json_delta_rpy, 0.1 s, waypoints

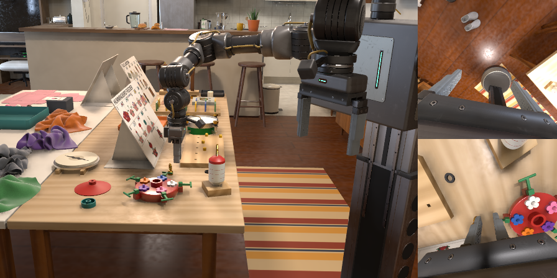R 471 -429 83, 0 0 -100, 58 81 0, 25. L 544 295 370, 0 0 -100, 0 -100 0, 110. Base. Camera 1104 793 597, -50 -81 -31, -85 52 2

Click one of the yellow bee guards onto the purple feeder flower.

{"right": {"position": {"x": -113.6, "y": -23.1, "z": -0.3}, "rotation": {"roll": 0.4, "pitch": 0.3, "yaw": 8.0}}, "left": {"position": {"x": 0.1, "y": 0.8, "z": -0.5}}, "base": {"forward": 0.0, "left": 0.0, "turn_left": 0.1}}
